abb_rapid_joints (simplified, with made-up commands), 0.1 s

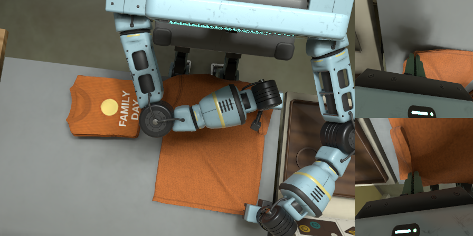R joints 102 -13 -89 101 -106 88 112, 265 180 853, -6 16 -98, 3 -99 -17, 4. L joints 98 28 -66 72 -105 92 33, 616 185 837, 0 -15 -99, -10 -98 15, 2. Torso joints 382. Base. Camera 476 -81 2002, -11 -1 -99, -12 99 0
T_ROB_R: MoveAbsJ [102.1,-13.4,-88.8,101.2,-105.6,88.0,111.6], v10, fine, tool0;
T_ROB_R: g_MoveTo 3.6;
T_ROB_L: MoveAbsJ [98.2,28.0,-65.8,71.8,-105.1,92.0,33.3], v10, fine, tool0;
T_ROB_L: g_MoveTo 2.5;
Set_torso [381.8];
Set_base [0.0,0.0,0.0];

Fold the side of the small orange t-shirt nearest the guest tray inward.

T_ROB_R: MoveAbsJ [101.4,-16.2,-90.7,97.1,-106.0,88.0,110.7], v200, fine, tool0;
T_ROB_R: g_MoveTo 0.0;
T_ROB_L: MoveAbsJ [98.2,28.0,-65.7,71.8,-105.1,92.0,33.4], v10, fine, tool0;
T_ROB_L: g_MoveTo 0.0;
Set_base [-0.2,0.0,0.0];
